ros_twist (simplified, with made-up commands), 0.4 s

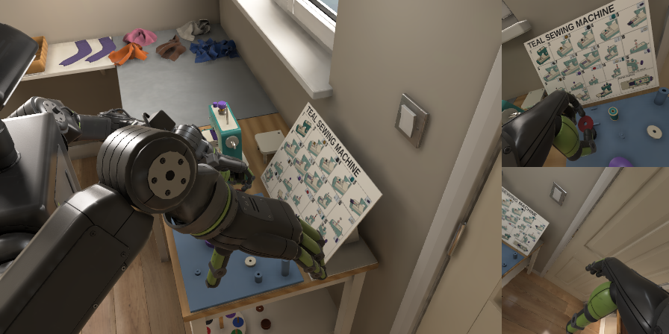R 360 -335 510, 0 0 -100, 100 0 0, 96, tips 15 -12 123, 21 106 124, 4 106 125, -13 107 122, -28 104 102. L 466 183 126, 6 -25 -97, -97 -25 0, 15, tips 17 -25 107, 17 -66 108, 6 -45 63, -10 -42 56, -22 -41 51. Base. Camera 261 -632 930, 22 73 -64, 96 -30 -1

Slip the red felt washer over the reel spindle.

right_twist: {linear: {x: 0.000, y: 0.001, z: 0.000}, angular: {x: 0.00, y: 0.00, z: 0.00}}
right_gripper: {position: 0.096}
right_thumb: {thumb_x: 0.000, thumb_y: 0.000, thumb_z: 0.000}
right_index: {index_x: 0.000, index_y: 0.000, index_z: 0.000}
right_middle: {middle_x: 0.000, middle_y: 0.000, middle_z: 0.000}
right_ring: {ring_x: 0.000, ring_y: 0.000, ring_z: 0.000}
right_little: {little_x: 0.000, little_y: 0.000, little_z: 0.000}
left_twist: {linear: {x: 0.016, y: 0.168, z: 0.155}, angular: {x: 0.01, y: 0.00, z: -0.53}}
left_gripper: {position: 0.000}
left_thumb: {thumb_x: 0.000, thumb_y: 0.000, thumb_z: 0.000}
left_index: {index_x: 0.000, index_y: 0.000, index_z: 0.000}
left_middle: {middle_x: 0.000, middle_y: 0.000, middle_z: 0.000}
left_ring: {ring_x: 0.000, ring_y: 0.000, ring_z: 0.000}
left_little: {little_x: 0.000, little_y: 0.000, little_z: 0.000}
cmd_vel: {linear: {x: 0.000, y: 0.000}, angular: {z: 0.000}}
